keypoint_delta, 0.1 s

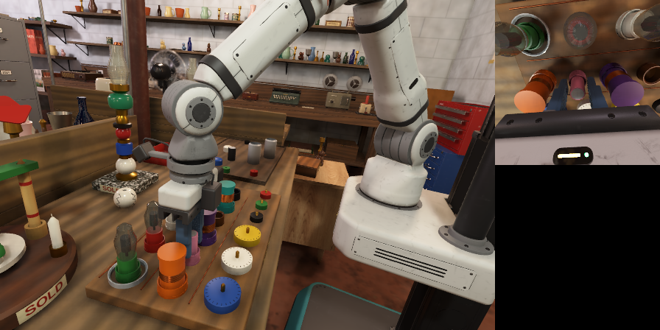R -72 278 358, 0 100 0, 25 0 97, 31. Camera 340, 3 35 94, 100 -9 0

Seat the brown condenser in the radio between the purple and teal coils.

R500490500
